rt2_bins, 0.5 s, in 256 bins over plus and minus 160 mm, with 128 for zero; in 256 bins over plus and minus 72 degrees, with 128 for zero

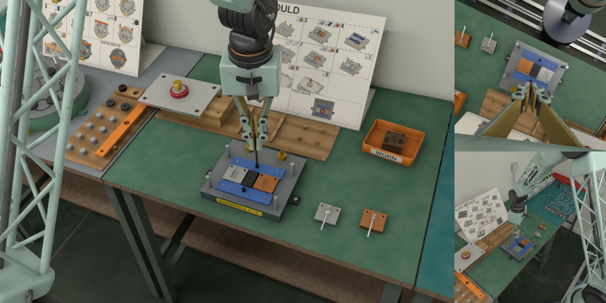R 643 -116 908, -1 0 -100, -29 96 0, 3. Base. Camera -55 -458 1672, 60 36 -72, 44 -90 -9

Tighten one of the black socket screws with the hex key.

0 128 125 128 128 128 51 255 128 128 128
